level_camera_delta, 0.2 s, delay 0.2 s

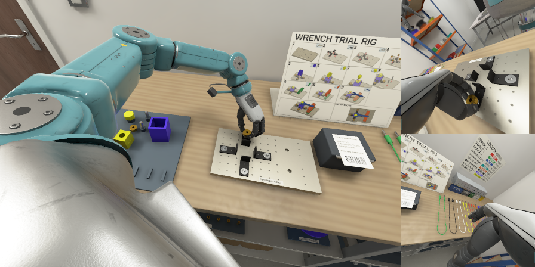R 549 174 21, 0 100 1, 76 -1 64, 96, tips 15 -12 123, 21 106 124, 4 106 125. L 161 477 413, 3 100 -4, -67 5 74, 19, tips 16 -29 124, 24 -63 125, 5 -63 124. Base. Head 50 50. Camera 519, 0 76 65, 100 0 0

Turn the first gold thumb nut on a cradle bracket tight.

R500500500500500500500t500500500m500500500 L500500499499595500485t502477492i498511496m500510496 B500500500 E499500
